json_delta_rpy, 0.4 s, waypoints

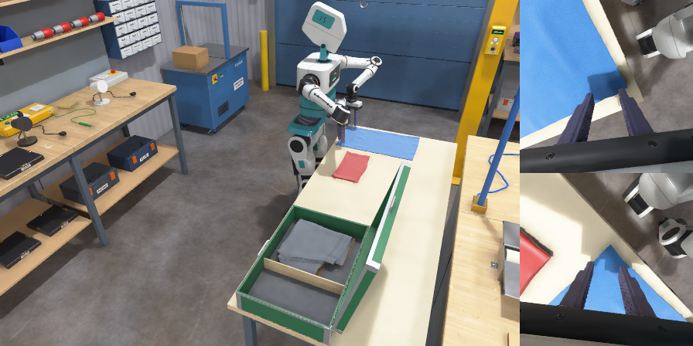R 255 -109 41, 11 0 -99, -61 79 -6, 44. L 255 144 41, 10 0 -99, -95 30 -10, 44. Base. Camera 842 -2290 1319, -40 72 -57, 89 46 -4

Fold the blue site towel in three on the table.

{"right": {"position": {"x": 9.3, "y": -1.4, "z": 60.4}, "rotation": {"roll": 0.3, "pitch": 4.3, "yaw": -12.7}}, "left": {"position": {"x": 10.4, "y": 0.3, "z": 60.6}, "rotation": {"roll": -0.9, "pitch": 3.5, "yaw": 1.5}}}
